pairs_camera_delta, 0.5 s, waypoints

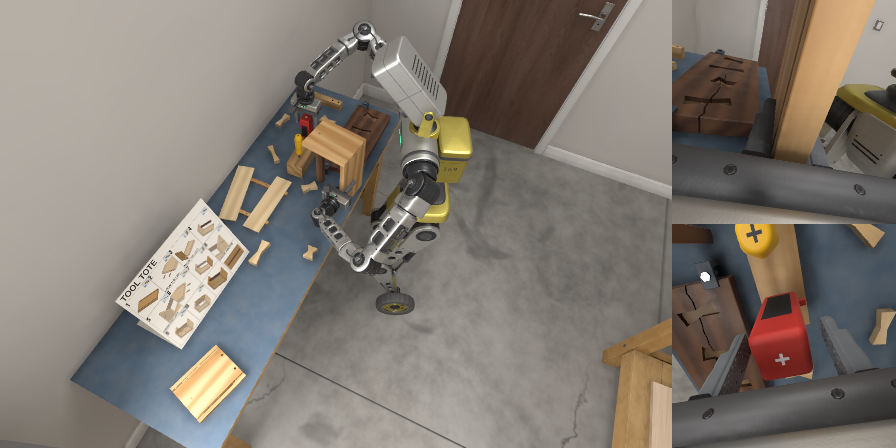R -120 -418 1756, -3 52 85, -92 -34 18, 70. L 56 -170 1701, 56 -70 45, 83 48 -29, 18. Base. Camera 1473, 3 -52 -85

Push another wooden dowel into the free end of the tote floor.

R: position x=+9 y=-68 z=-17 rotation rx=+0.0 ry=-2.7 rz=-5.2 grip=-16 | L: position x=-14 y=-32 z=-102 rotation rx=-10.8 ry=+14.4 rz=-5.3 grip=-18 | base forward=+0 left=+0 turn_left=+0.0
